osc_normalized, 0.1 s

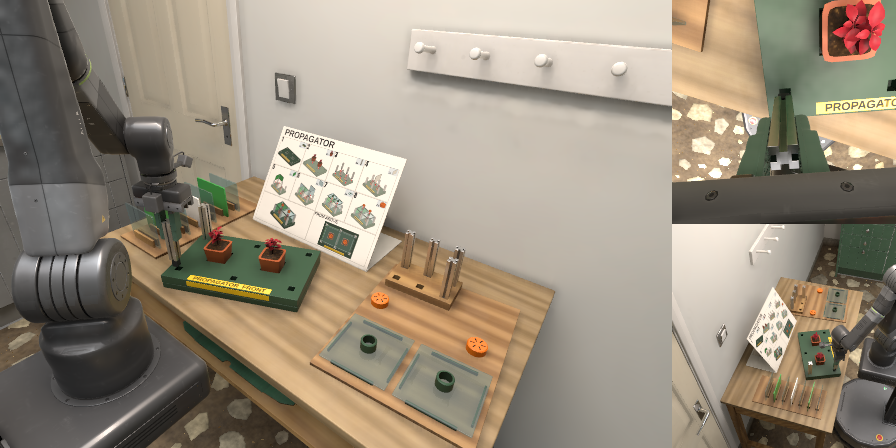R 300 161 132, 0 0 -100, 41 -91 0, 20. Base. Camera -89 -568 600, 71 50 -50, 60 -80 4

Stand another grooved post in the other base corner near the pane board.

[0.003, 0.001, -0.014, 0.000, 0.000, 0.000, 1.00, 0.000, 0.000, 0.000]
